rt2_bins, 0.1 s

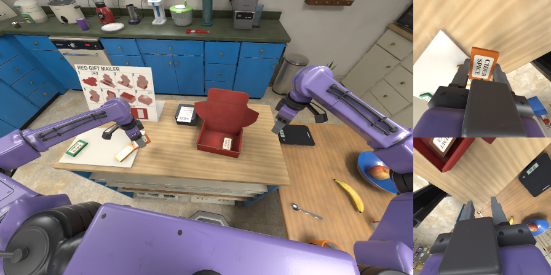R 517 -217 215, 1 0 -100, 83 -56 1, 40. L 422 395 91, 0 1 -100, -69 -72 0, 54. Base. Head 10 56. Camera 120 13 657, 55 10 -83, 17 -98 0

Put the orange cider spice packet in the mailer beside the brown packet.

0 128 128 128 128 128 128 147 136 108 130 129 128 145 125 128 128 128 128 128
